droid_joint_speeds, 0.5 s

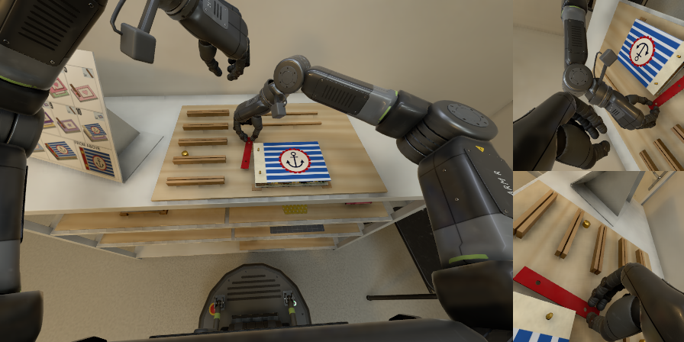R joints 95 27 -83 85 99 -60 -22, 541 -2 885, 0 0 -100, 22 97 0, 7, tips 16 34 124, 23 54 124, 6 57 125, -10 40 62, -21 39 56. L joints 105 27 -59 100 83 -86 -29, 519 41 1093, 55 16 -82, -4 99 16, 10, tips 15 -35 124, 21 -59 126, 4 -59 125, -12 -60 122, -28 -62 109. Torso joints 197. Base. Head -3 47. Camera 142 -5 1270, 57 -4 -82, -5 -100 1

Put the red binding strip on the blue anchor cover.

[-0.03, -0.26, 0.09, -0.47, 0.18, -0.21, -0.55, 0.96, 0.000, 0.000, 0.000, 0.000, 0.000, 0.000, 0.000, 0.000, 0.000, 0.000, 0.000, 0.000, -0.001, 0.002, -0.002, 0.00, 0.00, 0.00, 0.00, 0.00, 0.00, 0.00, 0.90, 0.000, 0.000, 0.000, 0.000, 0.000, 0.000, 0.000, 0.000, 0.000, 0.000, 0.000, 0.000, 0.000, 0.000, 0.000, 0.000, 0.000, 0.000, 0.000, 0.00, 0.00]
